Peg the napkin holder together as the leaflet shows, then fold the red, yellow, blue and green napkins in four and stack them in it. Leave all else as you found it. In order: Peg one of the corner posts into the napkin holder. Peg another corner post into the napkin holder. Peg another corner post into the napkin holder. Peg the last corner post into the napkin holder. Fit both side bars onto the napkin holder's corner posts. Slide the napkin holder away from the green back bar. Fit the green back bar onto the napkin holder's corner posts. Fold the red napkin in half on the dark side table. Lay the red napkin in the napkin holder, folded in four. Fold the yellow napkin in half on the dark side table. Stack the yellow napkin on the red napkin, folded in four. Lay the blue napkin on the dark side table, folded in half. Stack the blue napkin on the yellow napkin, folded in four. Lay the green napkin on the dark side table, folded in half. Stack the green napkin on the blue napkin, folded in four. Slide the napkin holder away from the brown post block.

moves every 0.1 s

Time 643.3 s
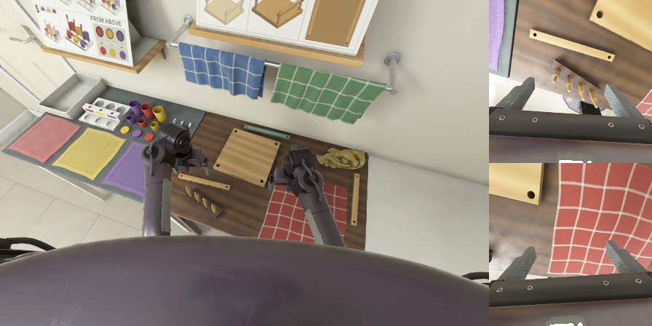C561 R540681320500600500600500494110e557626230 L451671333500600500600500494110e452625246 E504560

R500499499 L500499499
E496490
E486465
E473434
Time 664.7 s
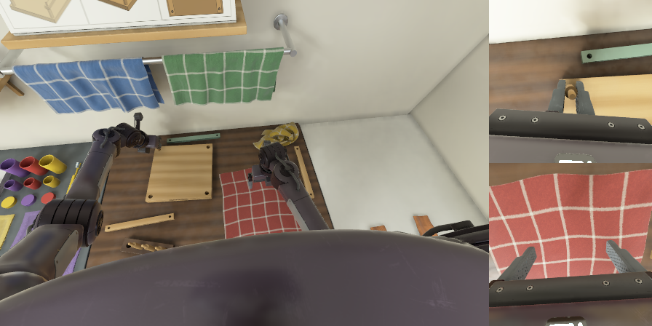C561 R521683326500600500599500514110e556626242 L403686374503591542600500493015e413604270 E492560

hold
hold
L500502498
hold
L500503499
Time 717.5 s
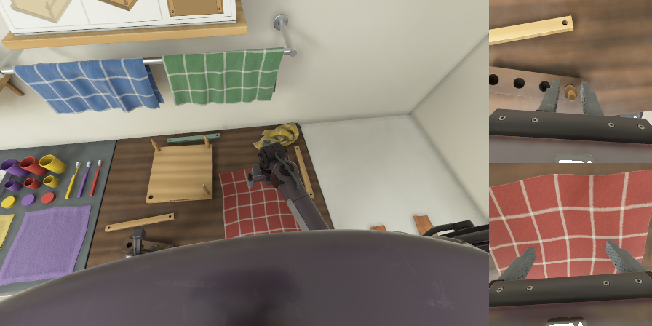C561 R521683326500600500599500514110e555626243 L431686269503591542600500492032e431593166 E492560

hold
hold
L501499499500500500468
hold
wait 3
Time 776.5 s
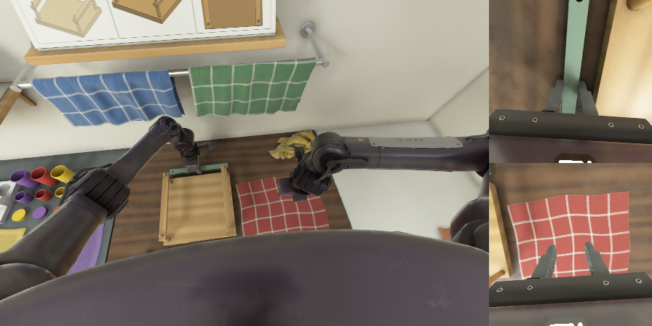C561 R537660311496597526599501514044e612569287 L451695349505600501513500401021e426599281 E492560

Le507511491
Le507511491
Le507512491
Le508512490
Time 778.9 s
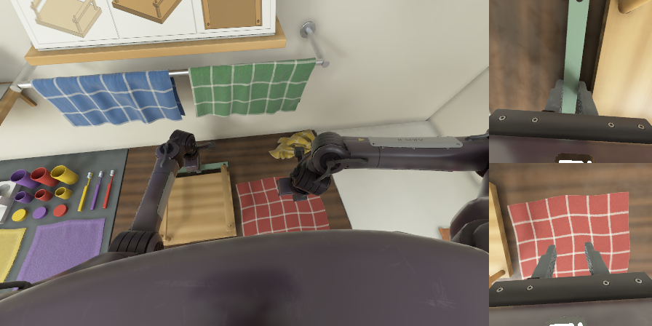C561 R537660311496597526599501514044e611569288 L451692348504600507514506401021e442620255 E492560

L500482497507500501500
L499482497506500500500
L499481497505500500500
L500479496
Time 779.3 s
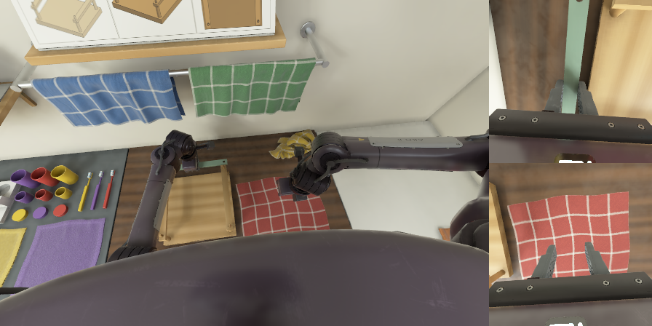C561 R537660311496597526599501513044e611569288 L451683347503598517514517402021e441622248 E492560

L500477496
L500477496
L500476496
L500477496
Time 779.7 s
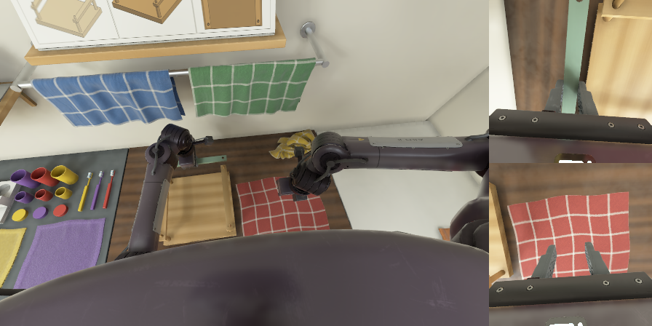C561 R537660311496597526599501513044e611569288 L451673346503598518513517402021e444623246 E492560

L501478495
L500483491497500500500
L500489487494500499500
L502495485493500499500
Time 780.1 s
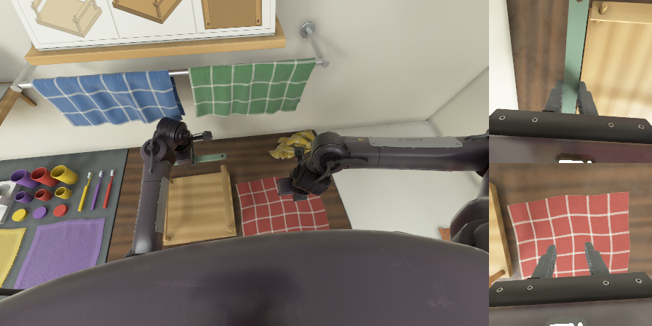C561 R537660311496597526599501513044e611569288 L452665342504599514513513402021e448623246 E492560

L502498483492500499500
L501500484492499499500
L500501486493499499500
L500504490495500499500
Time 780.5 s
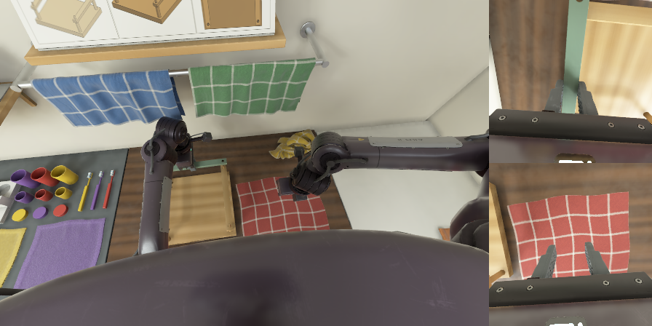C561 R537660311496597526599501513044e611569288 L453665336505600502514502401021e451622246 E492560

L500506495
L499505498
L499503499
hold
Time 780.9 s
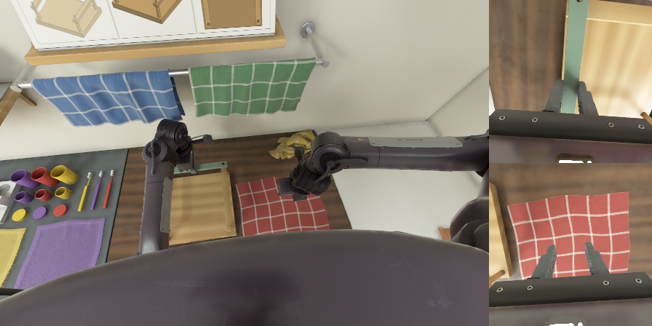C561 R537660311496597526599501514044e611569288 L453668335506600500514500401021e451623246 E492560

L499500499
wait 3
L499500499
L499501499
L499501499
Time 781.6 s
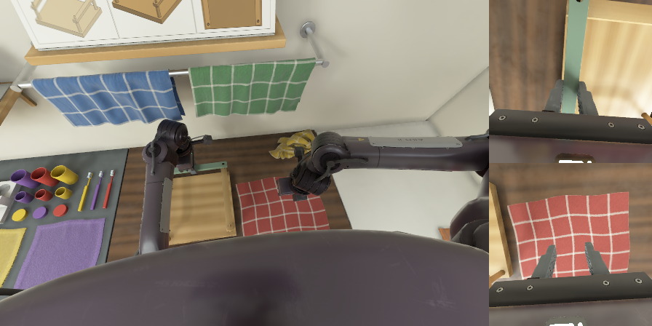C561 R537660311496597526599501513044e611569288 L453668335505600500514500401021e451623245 E492560

L499502499
L499502499
L499503499
L499503499
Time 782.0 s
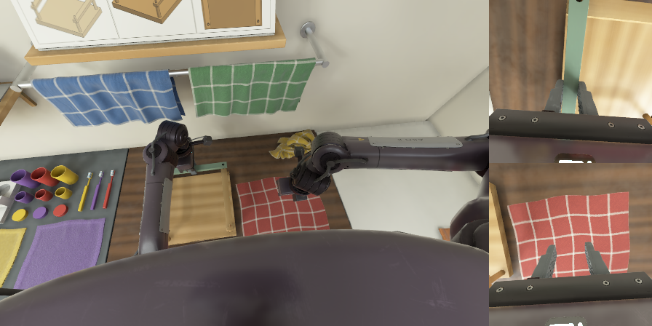C561 R537660311496597526599501513044e611569288 L453670335505600500514500401021e451623245 E492560

L499503499
L500504499
L500504499
L499504499
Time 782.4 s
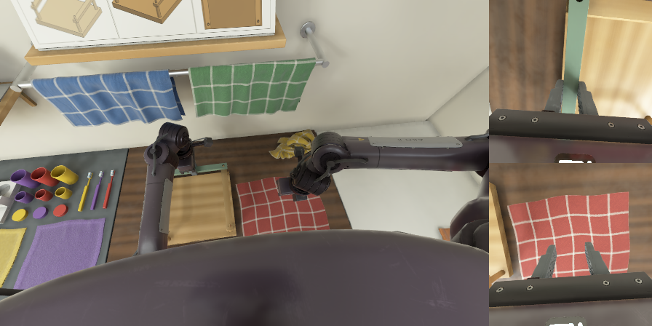C561 R537660311496597526599501513044e611569288 L453672335505600500514500401021e450623245 E492560

L499504499
L499503499
L499503499
L499504499
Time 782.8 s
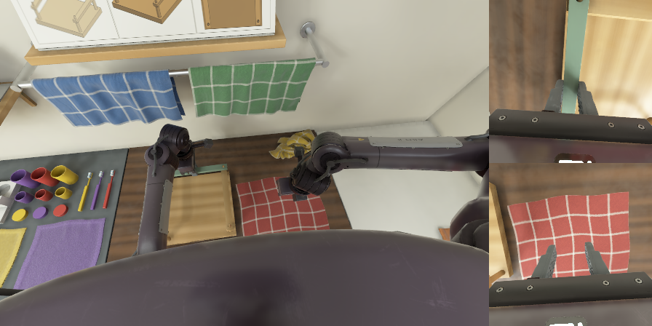C561 R537660311496597526599501513044e611569288 L452673335506600501514500401021e449623245 E492560

L500504498
L499499499
L499499499
hold
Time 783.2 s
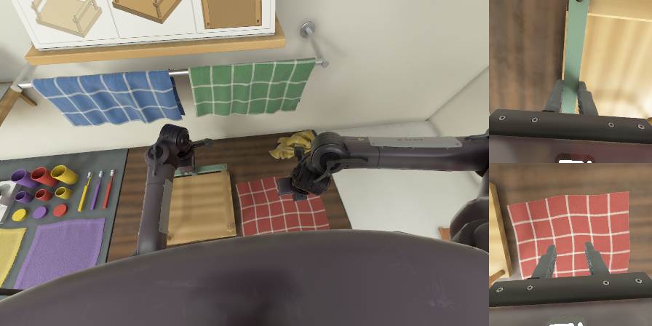C561 R537661311496597526599501513044e611569288 L452673335506600500514500401021e449623246 E492560

hold
hold
hold
hold
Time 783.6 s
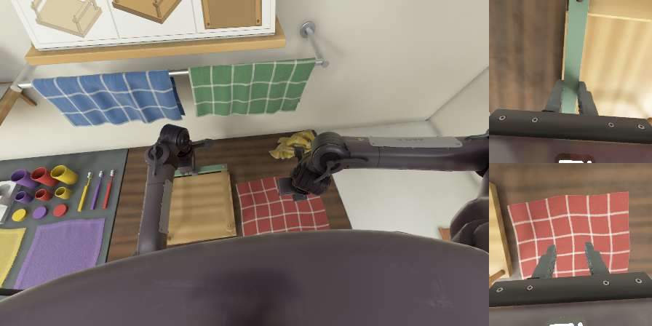C561 R537660311496597526599501514044e611569288 L453673335506600500514500401021e449623245 E492560

L499501499
L499502499
L499503498
L499504498
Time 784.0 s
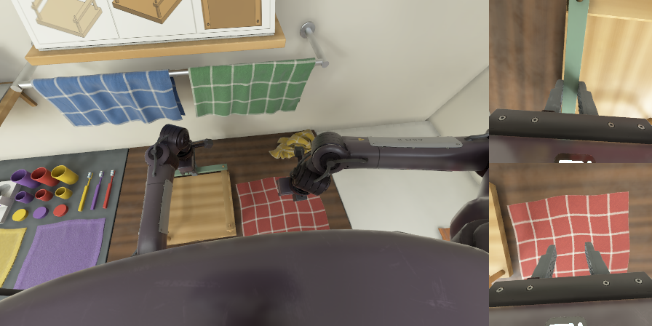C561 R537660311496596526599501513044e611569288 L452673336505600501514500401021e449623246 E492560

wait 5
L499504498500500500521
L499503498
hold
hold
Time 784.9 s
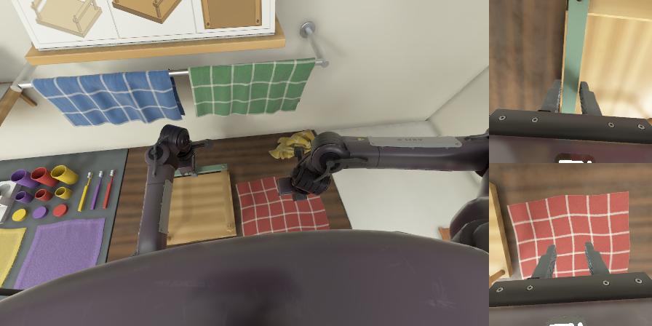C561 R537661311496597526599501514044e611569288 L452674335505600500514500401035e449623245 E492560

hold
L500499499
hold
hold
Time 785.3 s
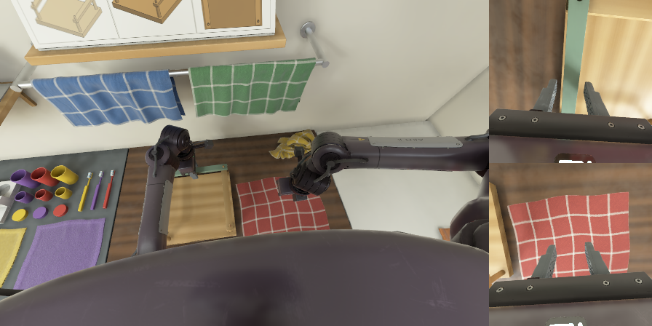C561 R537660311496596526599501514044e611569288 L453674335505600501514500401042e449623245 E492560

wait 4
L499500499
hold
hold
hold
L499495499
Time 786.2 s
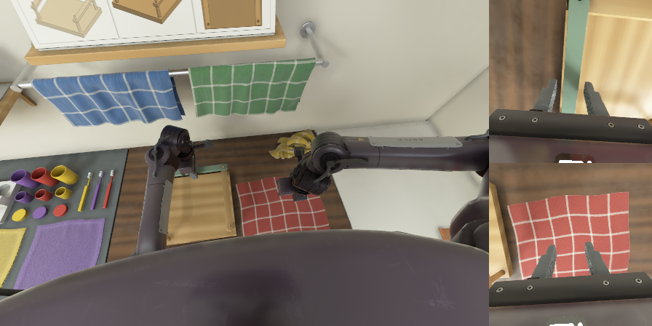C561 R537660311496597526599501513044e611569288 L452674335505600500514500401042e449623245 E492560

L499490498
L499485498
L499483497
L499481493500499500500
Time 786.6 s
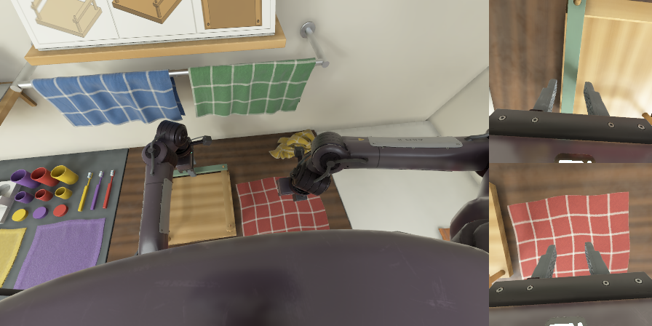C561 R537660311496597526599501513044e611569288 L452668334505600501514500401042e451623245 E492560

L497483488500498500500
L494488481500496500500
L491493474500495500500
L490495471500494500500
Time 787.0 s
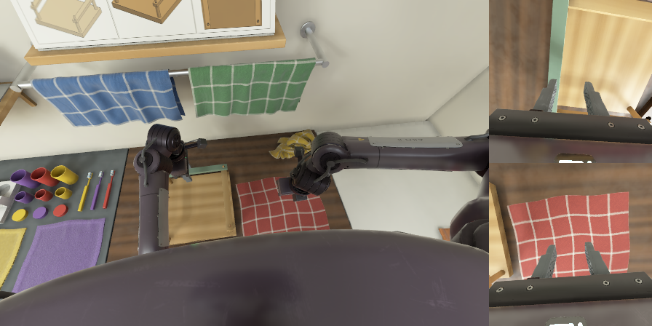C561 R537660311496597526599501513044e611569288 L450663327505600501519500402042e453624238 E492560

L490495472500494500500
L491495472500494500500
L492496473500495500500
L493497479499496500500
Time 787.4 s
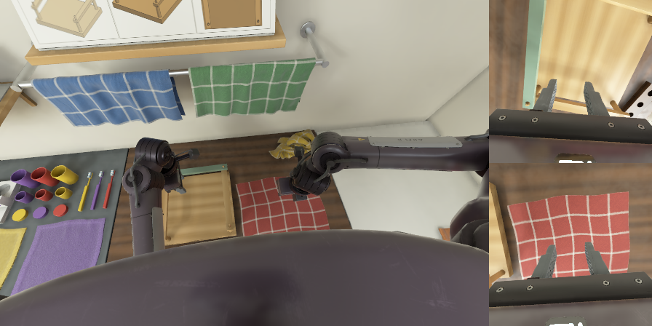C561 R537660311496597526599501513044e611569288 L446661315505600502528501404042e456625227 E492560

L494498486499497500500
L497499493e497500495
hold
hold
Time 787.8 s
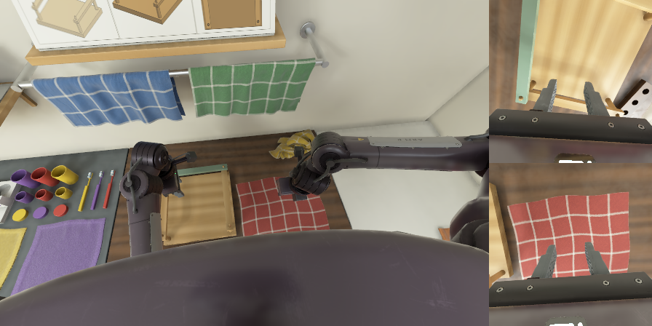C561 R537661311496597526599501513044e611569288 L445661312505600502531500405042e456625224 E492560

hold
hold
Le495501500
hold
Le491501498
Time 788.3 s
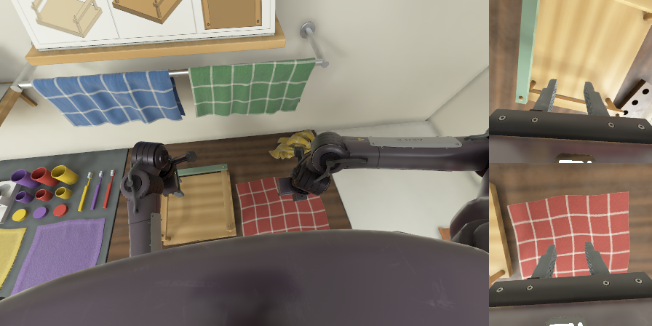C561 R537661311496597526599501514044e611569288 L445661312505600501531500405042e455625224 E492560

hold
hold
hold
B499499498
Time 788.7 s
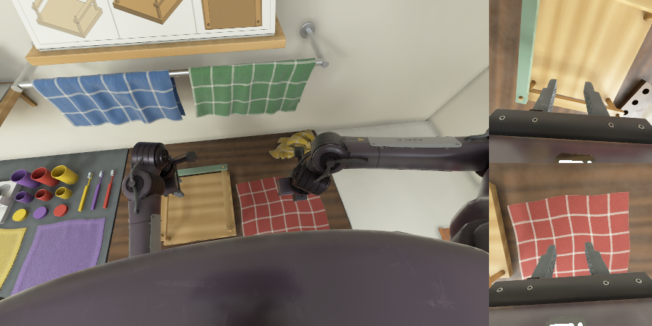C561 R537661311496597526599501513044e611569288 L445661312505600501530500405042e453625223 E492560

B494495488
B487488472
B479480456
B473475444
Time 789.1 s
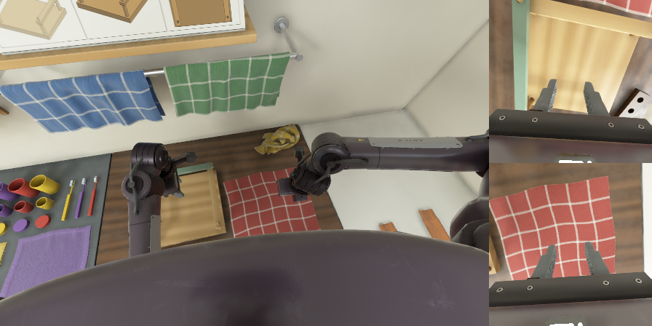C561 R538660310496597526599500513044e614569287 L446661311506600501531500405042e455625222 E492560

B469472437
B468472436
B470473439
B475478448
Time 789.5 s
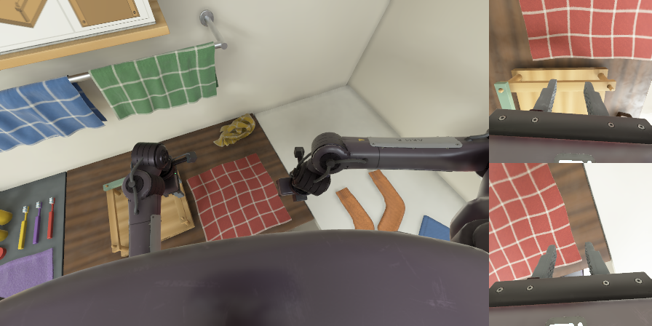C561 R537661311495596526599501513044e607569292 L444661312505600502530500405042e450625224 E492560

B481484462
B489491479
hold
hold
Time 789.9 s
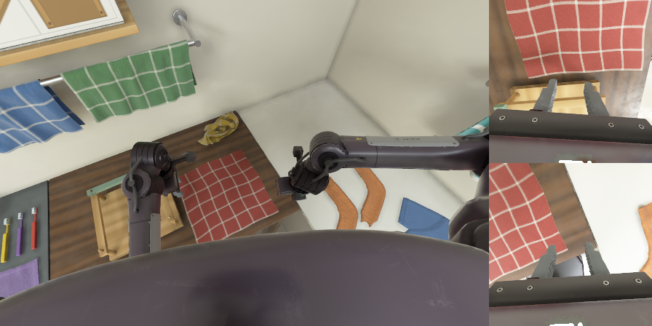C561 R536661312496596526599501514044e610569289 L444661313505600502531500405042e452625225 E492560

hold
hold
hold
hold
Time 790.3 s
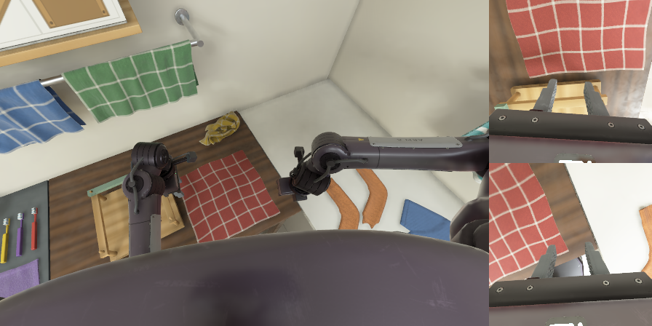C561 R537661311496597526599501513044e612569288 L445661312505600501530500405042e453625223 E492560

hold
hold
hold
R497501501500496499500 L499502498
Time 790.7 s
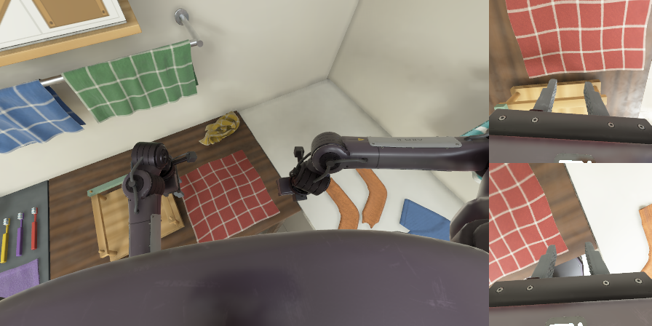C561 R537661311496597526599501514044e611569288 L445661312505600501530500405042e453625223 E492560

R496503503500491499500 L500503497500499500500
R494505505499487498500 L500505496
R493506507499484497500 L500506496500499500500
R491506508499483498500 L500507496500498501500
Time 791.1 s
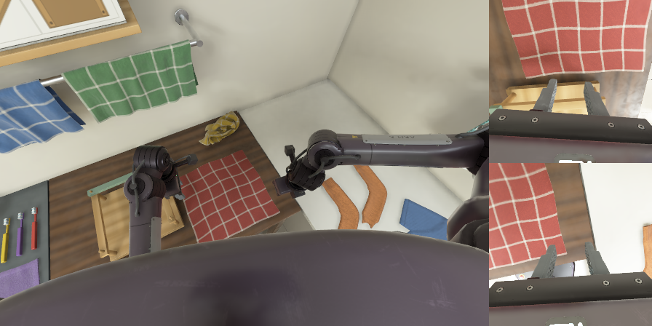C561 R534663314494597523594498535044e609570290 L445664311505600501532500405042e452625222 E492560

R491507508499483498500 L500507496
R492507507499483497500 L500507495500498500500
R492506507499482497500 L500507495
R492506507499482498500 L500507495500499500500
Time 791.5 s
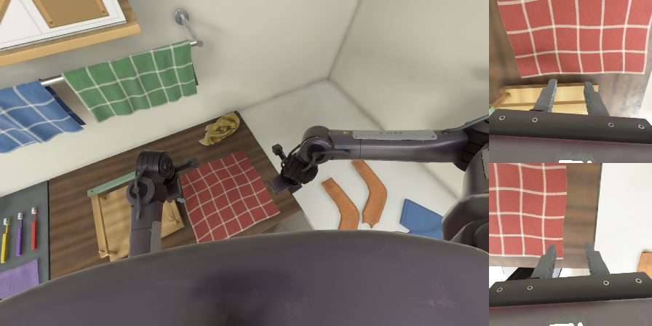C561 R531667318492598519581495559044e606571293 L446667309504600501534500406042e451625220 E492560

R491507507499483498500e489500510 L500507496500499501500
R492507508499483497500e487499512 L500507496500498501500
R492506508499483497500 L500507496
R492506507499483498500 L500507496500498500500
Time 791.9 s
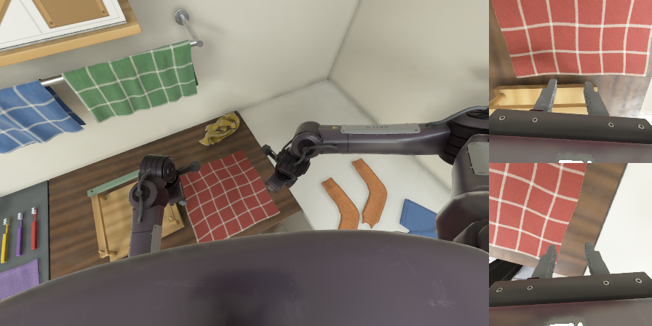C561 R528670322491598515562494578044e602571297 L446670308503600501537500407042e450625217 E492560

R492507507499483498500 L500507496
R492507507499483497500 L500507495500499500500
R493506507499483497497 L500507495500498500500
R493506507499483497500 L500507496
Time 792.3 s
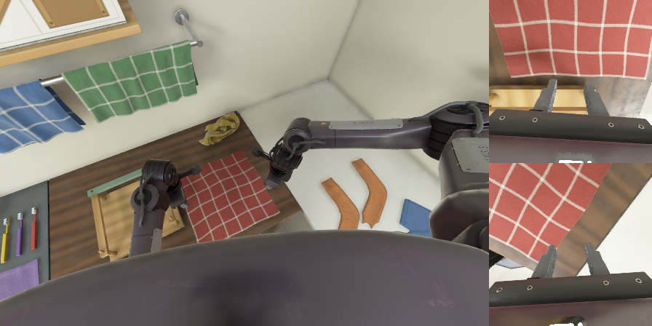C561 R524673325491599511539493592044e596572301 L446674306503600501539500408042e449625216 E492560

R492506507499483498500 L500507496500499501500
R492507508499483498500e483498511 L500507496500498501500
R493507508499483497500 L500507496
R493506507499483497500 L500507496500499500500
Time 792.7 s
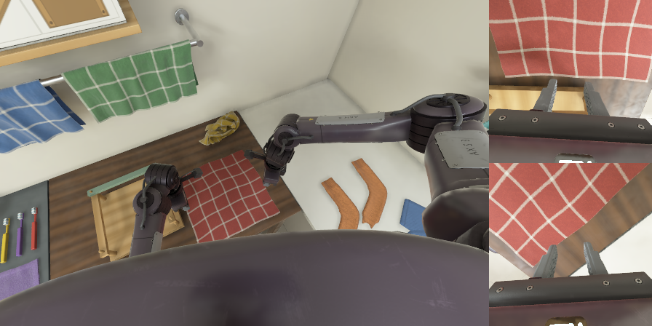C561 R521677329493600507514494599041e589571305 L446677305502600501541500409042e447624214 E492560

R493506507499483498500 L500506495499498500500
R493507507499483498500 L501506495
R493507507499483497500 L501507496500499501500
R493506507499483497500 L500507496500498501500
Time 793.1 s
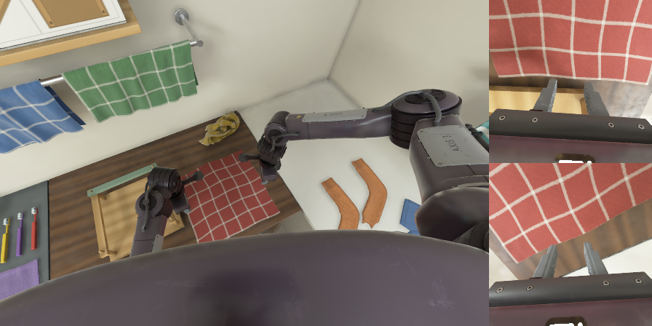C561 R519680332495600504490496599041e582572308 L447680304501600500543500410042e446624213 E492560

R492506508499483498500 L500507496
R493507508499483498500 L500507496500499500500
R494507507499483497500 L501507496500499500500
R495507506499485497500 L501508496500498501500
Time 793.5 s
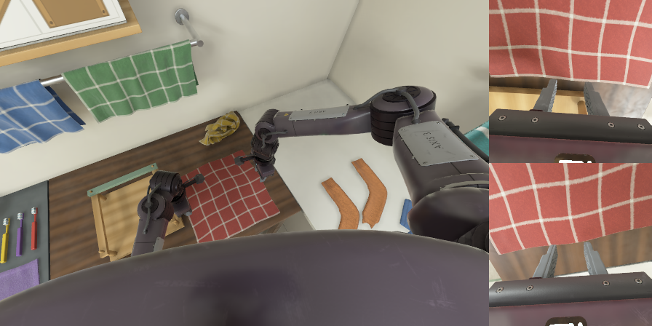C561 R515684336499600500462499592041e574572311 L447684302501600500545499411042e445624212 E492560

R496509505500488498500 L500509497
R497512503500493499500 L500512498
R499515501 L500515498
R500516500 L500517499
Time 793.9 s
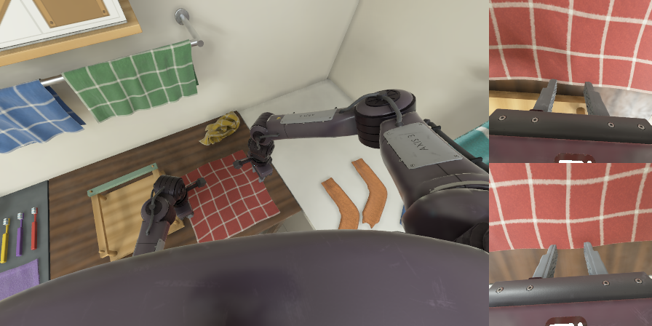C561 R514689338500600500454500589041e568575312 L447689301500600500546500411042e443624211 E492560

R500516499e490506499 L500516499
R499512499e492505499 L500512499
R500507499 L500507499
R501503499 L501503499
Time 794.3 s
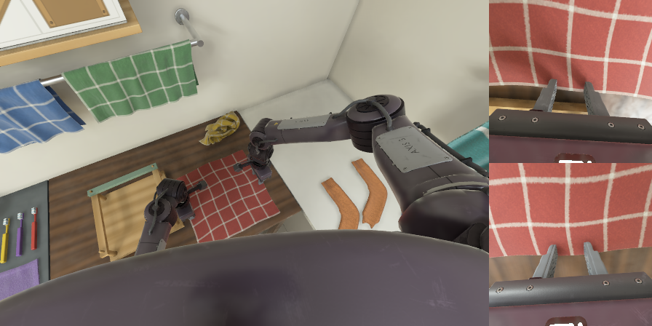C561 R514694338500600500454500589041e565577311 L447694301500600500546500411042e443624212 E492560

L501501499
hold
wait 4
L501499499
hold
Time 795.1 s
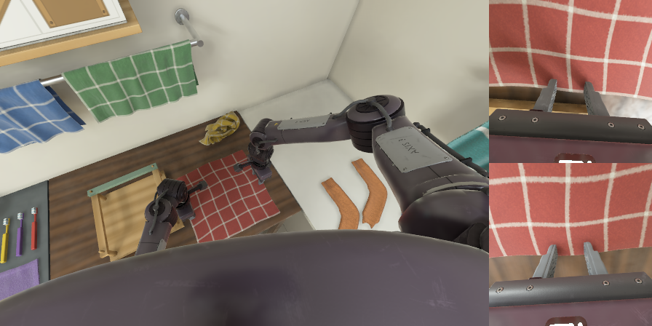C561 R514695338500600500454500589041e565577311 L447695302500600500546500411042e442624212 E492560

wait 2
R500500499 L500500499
R500501499 L500502499
R500502498 L500503499
R500502499 L500503500
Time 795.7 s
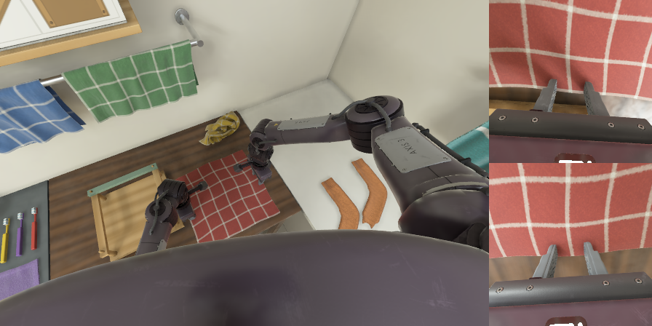C561 R514695338500600500454500589041e565578311 L447696301500600500546500411042e442624212 E492560

R500502499 L500503499500500500497
R500502499 L500504499
R500503499500500500497
L500504499500500500508
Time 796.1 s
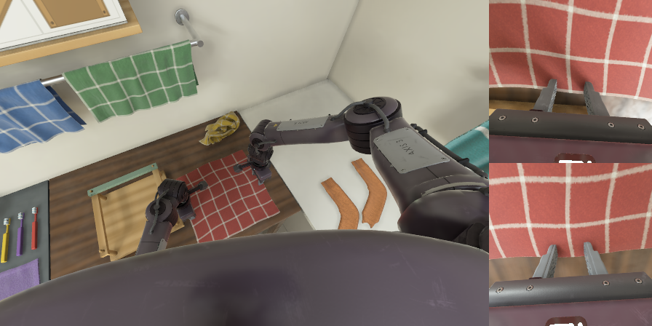C561 R514696338500600500454500589041e564578311 L447696302500600500546500411042e442624214 E492560

R500503499500500500495 L500503499500500500492
hold
hold
hold
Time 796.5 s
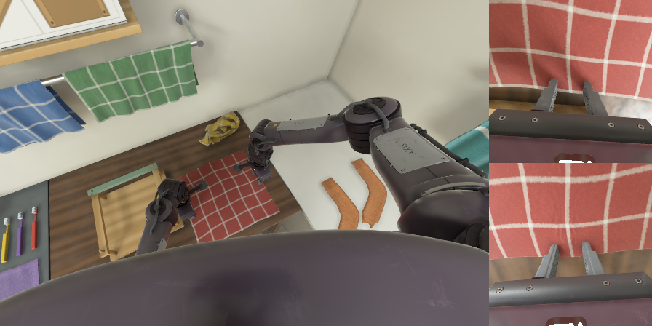C561 R514696338500600500454500589036e564578311 L447696302500600500546500411040e442624214 E492560

R500502499 L500503499500500500505
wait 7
R500503499
hold
hold
R500502499 L500504498
hold
hold
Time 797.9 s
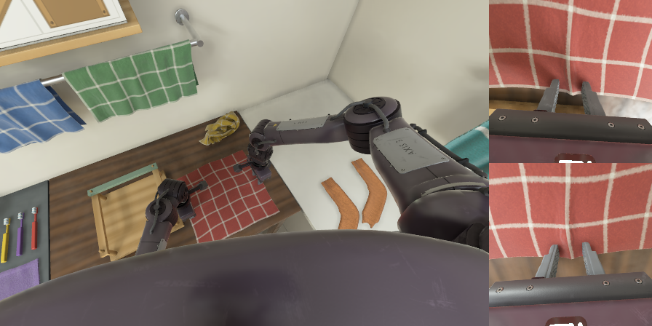C561 R514696338500600500454500589036e564578311 L447696302500600500546500411035e442624213 E492560

L500503498
hold
R500503499
hold
R500502499500500501495 L500504499500500500497
hold
L500503498
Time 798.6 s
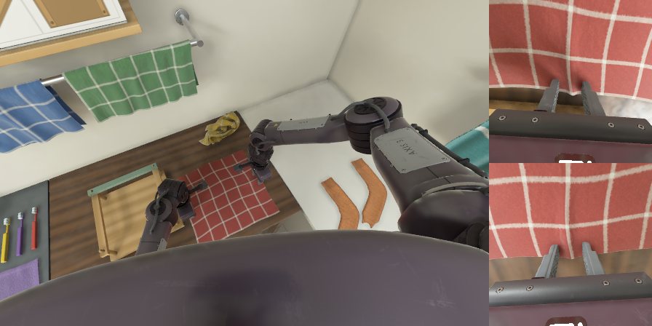C561 R514696338500600500454500589036e564578311 L447696302500600500546500411035e442624213 E492560

R500503499
hold
hold
R501502499500500500496 L500504499500500500495
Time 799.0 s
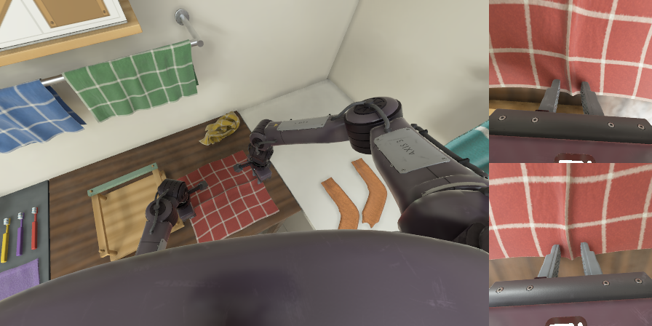C561 R514696338500600500454500589027e564578311 L447696302500600500546500411027e442624213 E492560

hold
hold
R500503499 L500503499
R500503499500499500496 L500503499500500500496
hold
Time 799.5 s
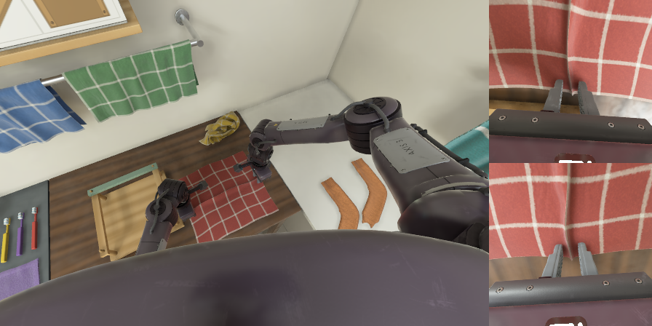C561 R514696338500600500454500589023e564578311 L447696302500600500546500411023e442624213 E492560

R501502499500500500500
hold
R501503499500500500496 L500504498500500500496
hold
R501502498 L500503498
